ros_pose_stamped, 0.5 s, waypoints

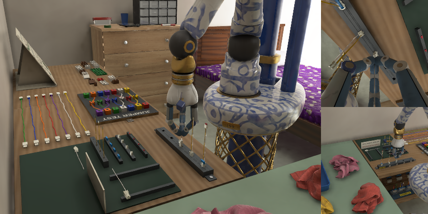R 395 -54 65, -3 1 -100, -7 -100 -1, 0, tips 0 -7 147, 6 4 146, -6 3 146. Camera 1073 298 430, -79 -50 -36, -54 84 1
pose: {position: {x: 0.3953, y: -0.0543, z: 0.0653}, orientation: {x: -0.999, y: 0.036, z: 0.015, w: 0.005}}
gripper: {position: 0.0000}
thumb: {thumb_x: 0.0000, thumb_y: -0.0067, thumb_z: 0.1466}
index: {index_x: 0.0064, index_y: 0.0040, index_z: 0.1458}
middle: {middle_x: -0.0061, middle_y: 0.0034, middle_z: 0.1464}

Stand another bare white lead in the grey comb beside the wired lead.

pose: {position: {x: 0.3953, y: -0.0540, z: 0.0577}, orientation: {x: -0.999, y: 0.036, z: 0.015, w: 0.005}}
thumb: {thumb_x: 0.0000, thumb_y: -0.0057, thumb_z: 0.1466}
index: {index_x: 0.0054, index_y: 0.0030, index_z: 0.1458}
middle: {middle_x: -0.0051, middle_y: 0.0034, middle_z: 0.1464}
